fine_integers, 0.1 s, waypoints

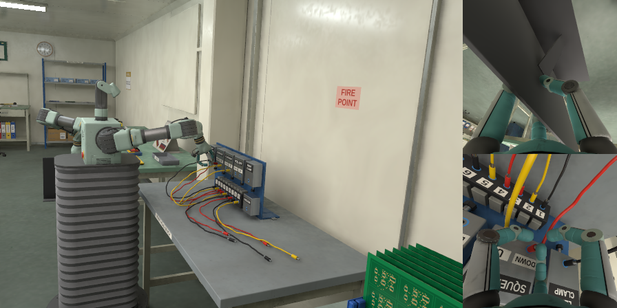R 614 -50 182, 43 0 -90, 0 100 0, 19, tips 0 -20 132, 18 10 132, -9 8 128. L -66 677 51, -2 25 -97, 3 -97 -25, 0, tips 0 7 147, 5 -6 146, -4 -6 145. Base. Camera -197 -2078 650, 41 89 -18, 91 -41 6
61407,-5047,18230,-38,26917,24,1872,0,-1967,13239,1780,1003,13210,-921,766,12764,-6609,67664,5139,-28843,-511,159,0,0,682,14653,496,-602,14628,-393,-634,14514,0,0,0

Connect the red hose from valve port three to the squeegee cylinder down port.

58261,-4720,22230,-58,26892,65,4434,0,-2474,13242,2186,1207,13211,-3138,1665,13568,-6345,67764,5539,-28821,-571,132,5751,0,-3070,11405,-3467,1991,9718,3388,1973,9908,18,22,3
